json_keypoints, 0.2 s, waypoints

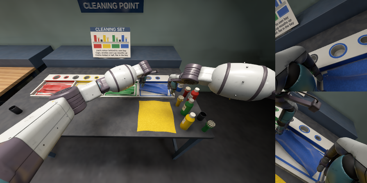R 717 -246 124, 1 0 -100, 100 -1 1, 24, tips 21 36 153, 30 80 154, 6 80 154. L 860 -36 55, -3 -2 -100, -96 -27 4, 14, tips 21 -34 153, 23 -82 155, 8 -54 93. Base. Head 0 46. Camera 202 0 633, 70 0 -72, 0 -100 0
{"right": {"points": [715.9, -246.3, 243.9, 694.6, -246.1, 123.7, 738.8, -246.5, 124.0], "thumb": [21.4, 35.6, 153.1], "index": [30.0, 80.0, 154.5], "middle": [5.8, 80.4, 154.4]}, "left": {"points": [863.7, -34.6, 175.0, 843.6, -40.9, 55.7, 876.0, -31.9, 54.5], "thumb": [21.3, -34.0, 153.2], "index": [22.9, -81.8, 155.0], "middle": [8.5, -54.3, 92.9]}, "base": [0.0, 0.0, 0.000], "head": [-0.001, 0.799]}

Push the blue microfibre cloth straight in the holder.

{"right": {"points": [715.9, -246.2, 243.9, 694.6, -245.9, 123.8, 738.8, -246.3, 124.1], "thumb": [21.1, 35.3, 152.9], "index": [30.0, 80.3, 154.4], "middle": [5.8, 80.8, 154.4]}, "left": {"points": [865.1, -34.8, 164.5, 845.7, -41.1, 45.0, 878.3, -31.2, 44.0], "thumb": [21.4, -33.7, 153.2], "index": [22.9, -82.1, 155.5], "middle": [8.4, -54.3, 93.2]}, "base": [0.0, 0.1, 0.000], "head": [0.001, 0.799]}
